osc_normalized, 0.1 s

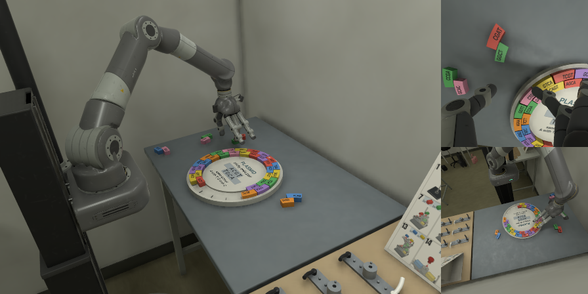R 616 297 82, 0 -4 -100, 20 -98 4, 71, tips 0 -49 176, 30 124 157, 0 46 178, -30 123 159. Base. Camera 25 -889 720, 37 80 -47, 88 -46 -9

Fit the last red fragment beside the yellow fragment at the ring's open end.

[0.117, 0.084, -0.017, 0.006, -0.002, -0.143, 0.05, 0.000, 0.000, 0.000, 0.000, 0.000, 0.000, 0.000, 0.000, 0.000, 0.000, 0.000, 0.000, 0.000, 0.000, 0.000]
